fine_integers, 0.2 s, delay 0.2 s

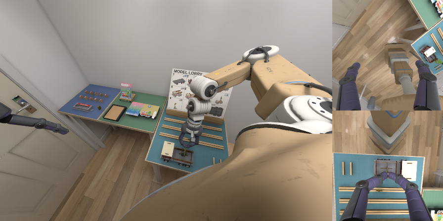R 212 -271 1040, -14 22 -97, 76 64 4, 0, tips 0 -7 146, 0 7 146. L 376 161 1306, 0 0 -100, 0 -100 0, 126, tips 0 75 146, 0 -74 147. Base. Head -36 48. Camera 79 -48 1569, 54 -39 -75, -59 -81 0
21164,-27111,104018,-12223,-26476,-2087,0,0,-680,14554,0,725,14615,37631,16125,130603,-31407,0,26,12610,0,7456,14602,0,-7401,14657,0,0,0,-6270,8378

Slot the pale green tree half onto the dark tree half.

21140,-27154,103007,-12222,-26488,-2095,31,0,505,13990,0,-1076,13759,37627,16117,130601,-31416,-2,10,12610,0,7456,14602,0,-7401,14657,-1,-3,-2,-6259,8378
